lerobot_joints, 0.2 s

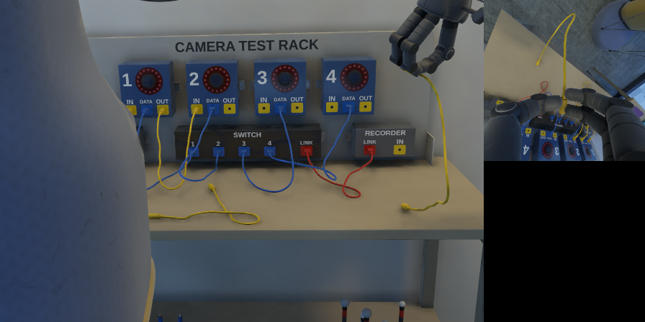R joints 60 95 -50 105 -84 23 -15, 558 -674 1124, 18 35 -92, -50 84 22, 3, tips 0 -15 160, 15 9 160, -15 11 162. Torso joints 754. Camera -501 -284 1294, 95 -5 -30, -6 -100 -3
{"j1.pos": 60.4, "j2.pos": 95.1, "j3.pos": -50.1, "j4.pos": 104.7, "j5.pos": -84.3, "j6.pos": 22.5, "j7.pos": -14.9, "grip.pos": 2, "thumb_x.pos": 0.0, "thumb_y.pos": -15.0, "thumb_z.pos": 159.7, "index_x.pos": 15.2, "index_y.pos": 9.3, "index_z.pos": 160.4, "middle_x.pos": -15.2, "middle_y.pos": 11.5, "middle_z.pos": 161.6, "t1.pos": 753.9}

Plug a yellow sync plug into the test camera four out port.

{"j1.pos": 56.7, "j2.pos": 93.8, "j3.pos": -46.3, "j4.pos": 103.3, "j5.pos": -84.3, "j6.pos": 21.7, "j7.pos": -13.0, "grip.pos": 0, "thumb_x.pos": 0.0, "thumb_y.pos": 5.0, "thumb_z.pos": 146.3, "index_x.pos": 15.2, "index_y.pos": -5.2, "index_z.pos": 151.1, "middle_x.pos": -15.2, "middle_y.pos": -6.9, "middle_z.pos": 150.2, "t1.pos": 752.6}
